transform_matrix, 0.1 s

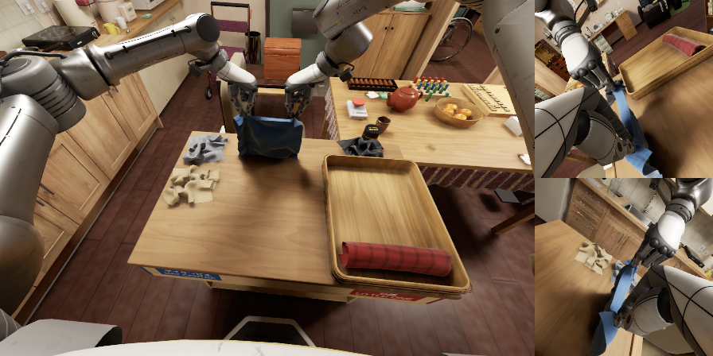R 720 -44 240, 1 0 -100, 8 100 0, 0, tips 18 47 134, 17 62 136, 7 48 67, -11 46 60. L 718 115 239, 0 0 -100, -9 100 0, 0, tips 17 -40 135, 18 -55 135, 7 -48 68, -11 -47 60. Base. Camera 134 6 637, 63 4 -78, 7 -100 0
right matrix: -0.997 0.081 0.007 0.720 0.081 0.997 -0.003 -0.044 -0.007 -0.003 -1.000 0.240; gripper: 0.000; thumb: 0.018 0.047 0.134; index: 0.017 0.062 0.136; middle: 0.007 0.048 0.067; ring: -0.011 0.046 0.060
left matrix: -0.996 -0.085 -0.001 0.718 -0.085 0.996 0.004 0.115 0.000 0.004 -1.000 0.239; gripper: 0.000; thumb: 0.017 -0.040 0.135; index: 0.018 -0.055 0.135; middle: 0.007 -0.048 0.068; ring: -0.011 -0.047 0.060
base: 0.000 0.000 0.000

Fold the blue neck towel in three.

right matrix: -0.997 0.080 0.007 0.705 0.080 0.997 -0.003 -0.044 -0.007 -0.003 -1.000 0.217; thumb: 0.023 0.083 0.114; index: 0.025 0.024 0.115
left matrix: -0.996 -0.086 0.000 0.703 -0.086 0.996 0.003 0.115 0.000 0.003 -1.000 0.216; thumb: 0.022 -0.079 0.115; index: 0.026 -0.018 0.112; middle: 0.007 -0.048 0.069
